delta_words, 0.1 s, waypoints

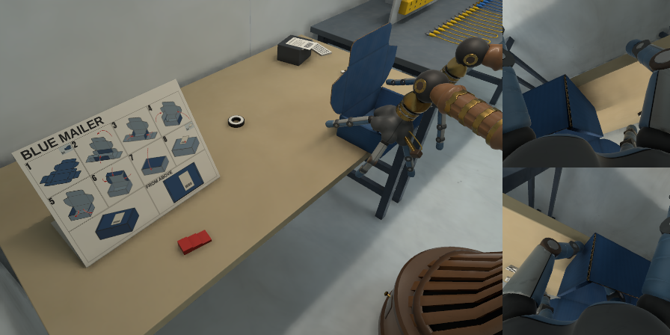R 541 724 1049, -26 93 27, -87 -11 -48, 32, tips 0 -19 179, 146 0 158, -1 33 180, -142 0 161. L 352 733 866, -33 92 20, -41 6 -91, 170, tips 0 95 179, 146 0 158, 0 -95 179, -146 0 158. Base. Camera 748, -1 68 74, 100 1 0

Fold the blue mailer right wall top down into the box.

R right 2 down 1 away 2 tipnear 1 ccw 2 tipleft 1 close 19t500506500i500500499m501496499r496500497 L right 1 down 9 near 3 tipnear 3 close 15i499500500m509505501r499500499 B500501500
